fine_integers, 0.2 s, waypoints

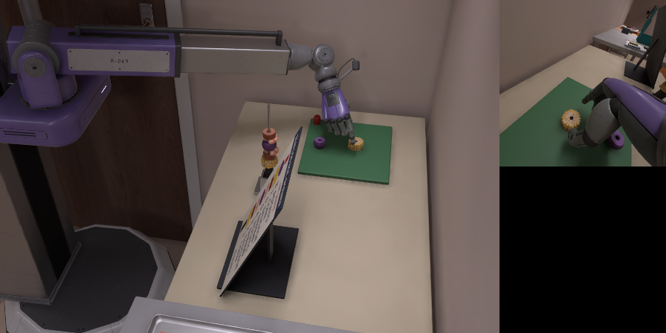R 867 128 65, 41 3 -91, 7 -100 0, 33, tips 15 12 122, 15 84 123, 6 36 86, -9 31 78, -19 33 70. Base. Camera 804 -1246 1030, -13 77 -63, 99 15 -3
86693,12848,6473,-30590,-1014,-6540,3326,1454,1172,12191,1526,8406,12291,614,3589,8648,-878,3131,7795,-1867,3251,7025,0,0,0

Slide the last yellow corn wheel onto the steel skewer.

87081,12904,5436,-30600,-988,-6524,3335,1462,1150,12190,1512,8376,12289,607,3603,8669,-916,3135,7723,-1743,3256,7005,-24,-6,0
